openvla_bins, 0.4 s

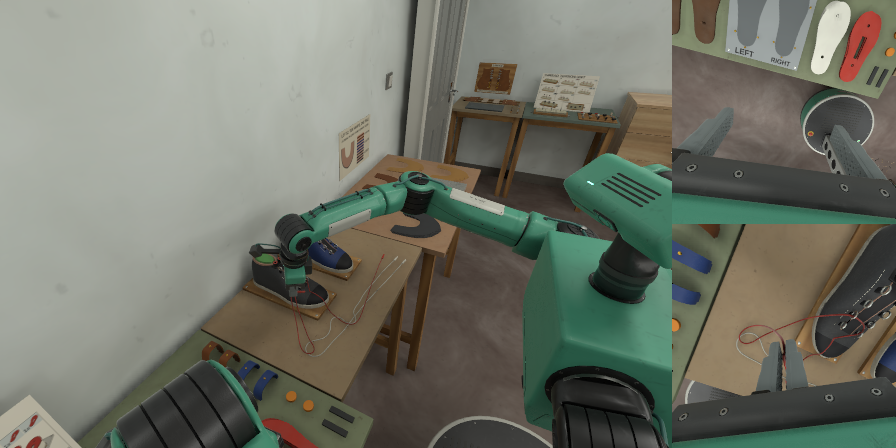R -115 177 912, -10 75 66, -17 -66 73, 5. L -94 316 344, 2 84 54, 40 -50 76, 110. Base. Camera 817, -2 -84 -54

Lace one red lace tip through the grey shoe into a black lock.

104 112 177 153 32 107 0 128 128 128 128 128 128 255 128 128 128
